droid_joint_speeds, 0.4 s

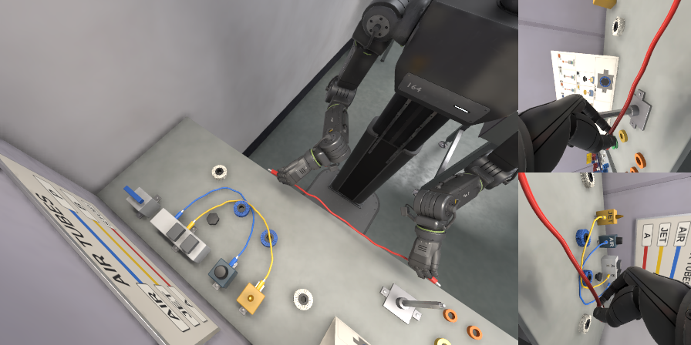R joints -11 10 -20 121 -40 -78 0, 411 -239 133, 7 -68 -73, 99 10 0, 1, tips 12 28 105, 14 46 105, 5 37 56, -8 35 50, -18 34 46. L joints -10 11 -21 122 -40 -79 1, 409 245 130, 7 68 -73, -99 10 0, 1, tips 12 -27 105, 14 -44 106, 5 -37 57, -8 -35 51, -18 -34 46. Torso joints 930. Base. Camera 730 -72 851, -35 -29 -89, -62 79 -1

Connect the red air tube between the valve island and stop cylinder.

[0.00, -0.01, -0.02, 0.01, -0.03, -0.01, 0.00, 1.00, 0.000, 0.000, 0.000, 0.000, 0.000, 0.000, 0.000, 0.000, 0.000, 0.000, 0.000, 0.000, 0.000, 0.000, 0.000, -0.02, 0.02, 0.02, 0.02, 0.02, 0.01, 0.00, 1.00, 0.000, 0.000, 0.000, 0.000, 0.000, 0.000, 0.000, 0.000, 0.000, 0.000, 0.000, 0.000, 0.000, 0.000, 0.000, 0.000, 0.123, -0.189, -0.054]
